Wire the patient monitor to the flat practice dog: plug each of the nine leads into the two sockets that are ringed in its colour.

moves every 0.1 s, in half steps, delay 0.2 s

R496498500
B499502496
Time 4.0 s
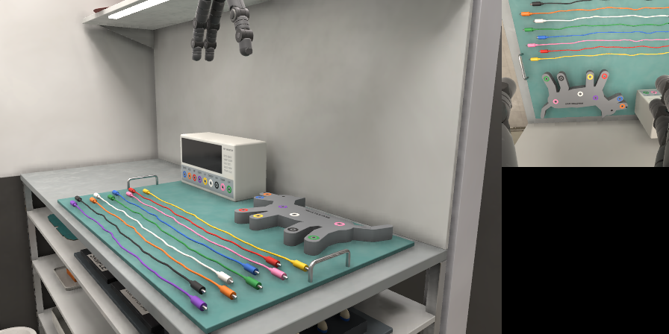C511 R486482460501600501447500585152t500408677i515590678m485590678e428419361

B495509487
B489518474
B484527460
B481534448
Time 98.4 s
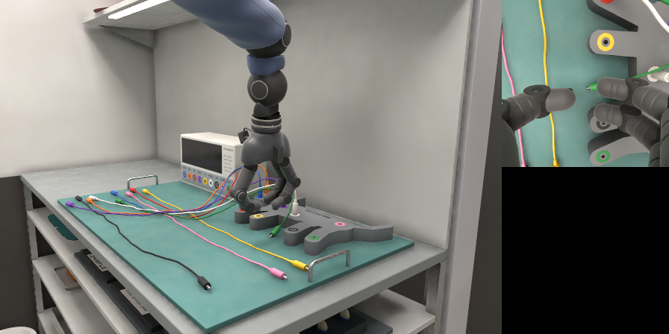C511 R508567461499599513579493561020t500478658i515520660m485521660e451445368

hold
hold
hold
hold
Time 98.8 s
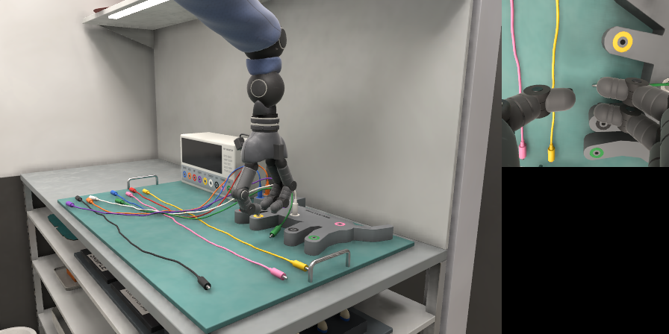C511 R508568461500600500574500568020t500478658i515521660m485521660e451443377

R508518504500488500500
R518540506500474500500e491518540
R518548506500470500500
R514542504500474498500
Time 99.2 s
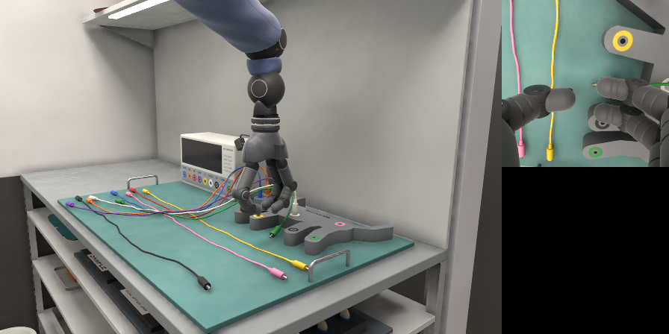C511 R509571462499600500570500572020t500478658i515521660m485521660e450445381

R504532502500484498500
R498524500
R498514498
R498510500
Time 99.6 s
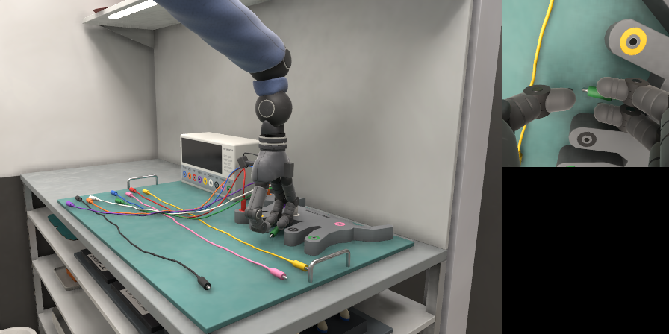C511 R512580462500600500557500582020t500478658i515521660m485521660e449448386

R496506500
R496504502
hold
hold
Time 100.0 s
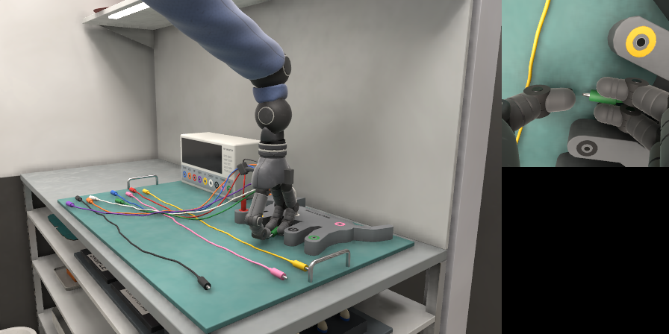C511 R512582462500600500558500582020t500478658i515520660m485521660e449450386

hold
hold
Rm500500499
hold
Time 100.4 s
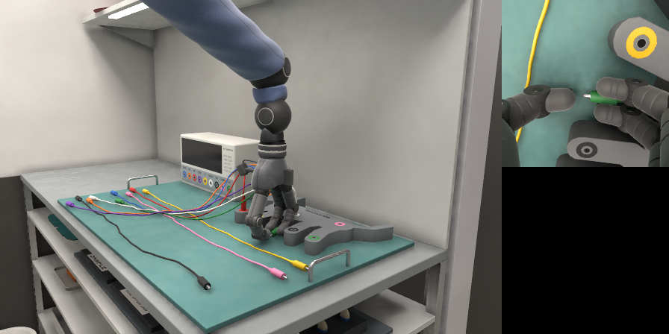C511 R512582462500600500558500582020t500478658i515520660m485520660e449450386

hold
hold
Ri500501500m500501501
R496498500
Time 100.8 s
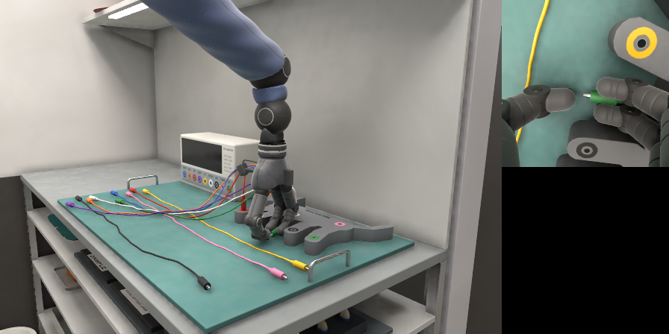C511 R512582462500600500558500582019t500478658i515520660m485520659e449450386

R494498496500498500500
R492500492500494500500
R488500484500486500500
R484498478500478500500
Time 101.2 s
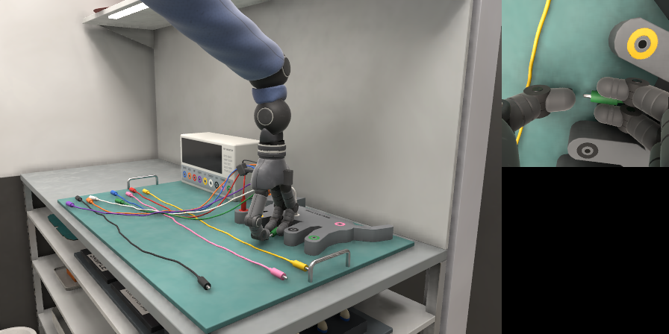C511 R512582462500600500557500582020t500478658i515521660m485521660e449450384

R480496474500468500500i500499500m500500501
R476496474500460500500e508478480
R476496472500454500500
R476496476500452502500
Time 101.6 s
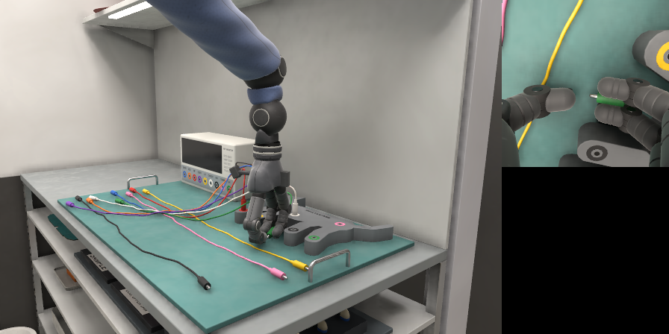C511 R509582457500600500540500592020t500478658i515521660m485521660e450445378

R478498480500454502500i500499500
R482498486500460500500
R486498490500472500500m500500499
R490496496500484500500
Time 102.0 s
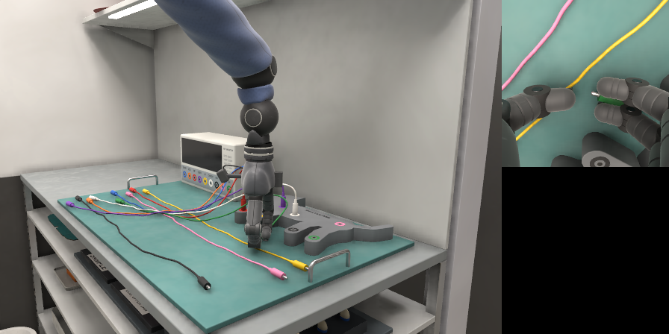C511 R504582452500600500507500600020t500478658i515520660m485521661e452440373

R494494498500492500500m500499499
R496488500
R498478502e502484510
R498472502498502502500e500486510
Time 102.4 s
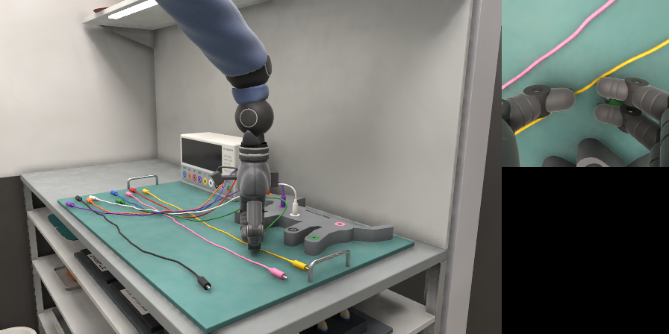C511 R503581451500600500496500600020t500478658i515520660m485520660e452438371

R498478504498508500500e500498508
R498488506498516500500e498508508
R498492510498528498500e498516510
R498490512498540498500e498518510
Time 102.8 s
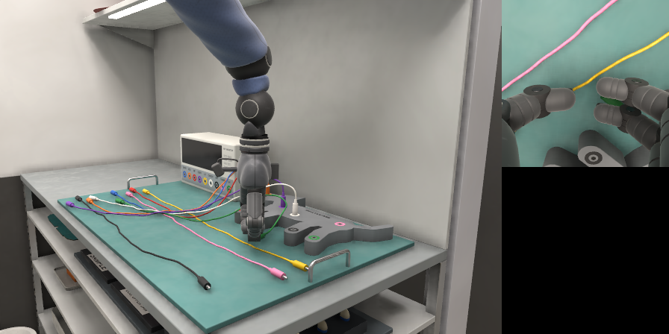C511 R503577451500600499500501600019t500478658i515520660m485520660e452436372

R498488514498552498500e498520512
R498486518498562498500
R496486518496564496500
R496486518496564496500
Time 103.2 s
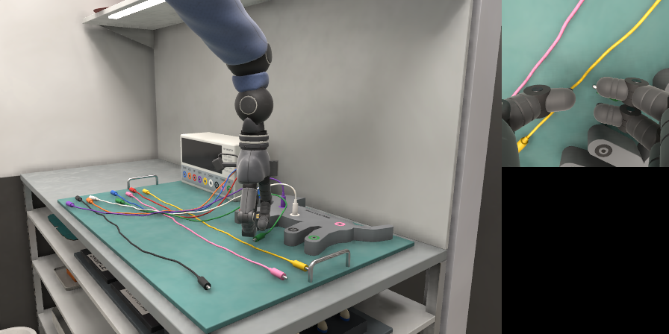C511 R503576453501600498532501595019t500478658i515520660m485520660e452439373

R496486520496564496500
R498490518498564498500e494524522
R498494516498564498500e494522524
R498496512496566496500e494510528
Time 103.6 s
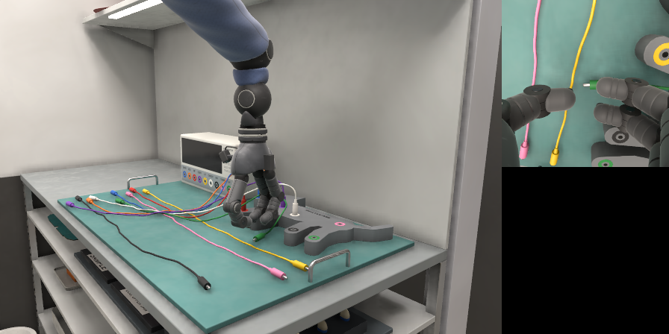C511 R502573457502600496572502570019t500478658i515520660m485520660e451444375

R496504508496564496500e497508532
R498508506496562496500e494516528
R498512502498554498500e494528518
R498512502498546498500
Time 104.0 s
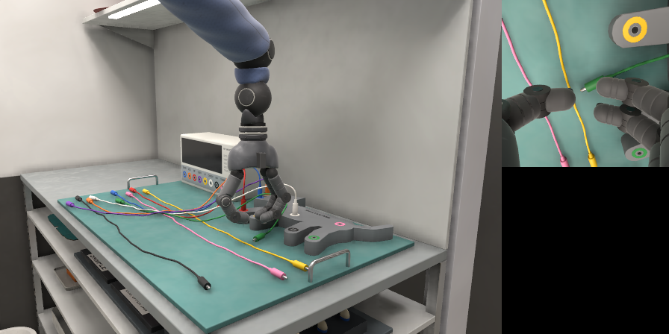C511 R503573459501600493596501529019t500478658i515520660m485520660e450446380

R500506500498532498500
R498502500498520498500
R496500500
R496498502500502500500
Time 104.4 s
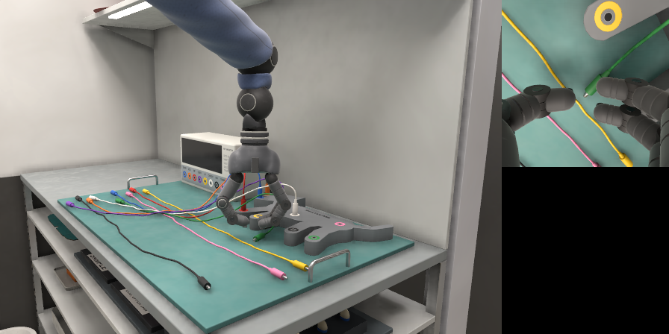C511 R503576459500600492600500499019t500478658i515520660m485520660e449450381

R498498502
hold
R498498500500498500500
R498498500500492500500
R498498498502484500500
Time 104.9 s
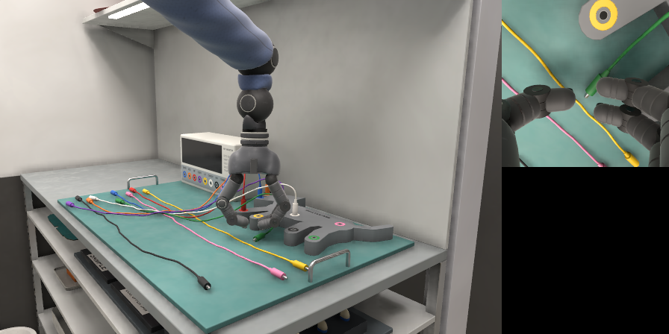C511 R503576459500600492600500497019t500478658i515520660m485520660e449450381

R498498496502468500500
R498500494504454502500
R496502492506442502500e506482486
R498500490506436502500
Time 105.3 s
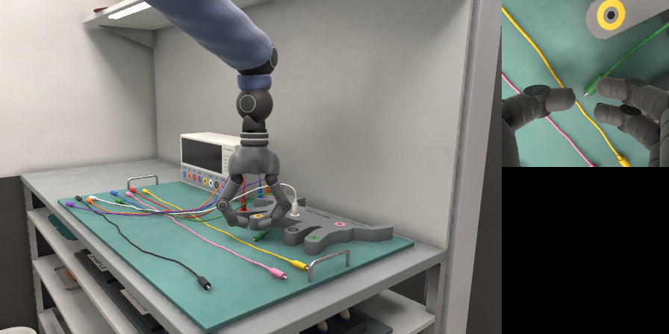C511 R503576459501600493599500514019t500478658i515520660m485520660e450449379

R498498492506432502500
R498502492506434504500
R500502492504440504500e500482494
R500500494504450502500e502482500
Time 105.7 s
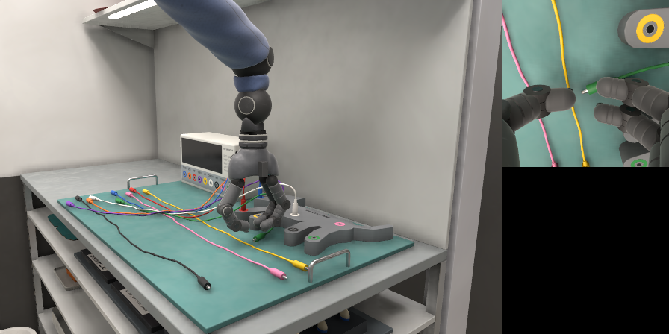C511 R503577457501600497582501558019t500478658i515520660m485520660e451444375

R498498498504464502500
R498502498502478500500
R498512500
R496520500500498500500
